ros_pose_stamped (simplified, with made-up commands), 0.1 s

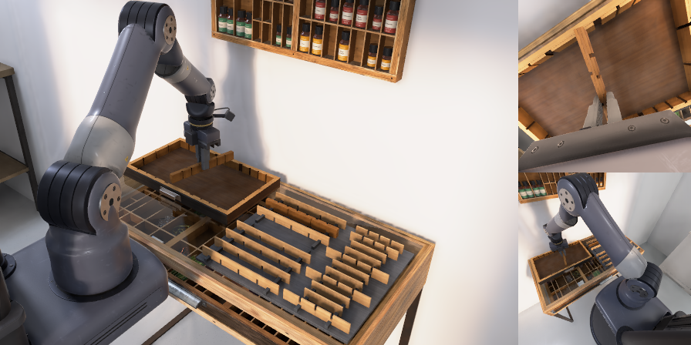R 571 189 65, 0 -1 -100, -20 -98 1, 11. Base. Camera -343 -670 780, 70 50 -51, 60 -80 3
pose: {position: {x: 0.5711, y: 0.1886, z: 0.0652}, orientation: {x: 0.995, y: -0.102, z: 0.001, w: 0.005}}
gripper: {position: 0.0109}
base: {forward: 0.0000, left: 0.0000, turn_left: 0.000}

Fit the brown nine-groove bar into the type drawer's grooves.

pose: {position: {x: 0.5773, y: 0.2157, z: 0.0632}, orientation: {x: 0.999, y: -0.045, z: 0.002, w: 0.002}}
gripper: {position: 0.0003}
base: {forward: 0.0000, left: -0.0001, turn_left: 0.000}
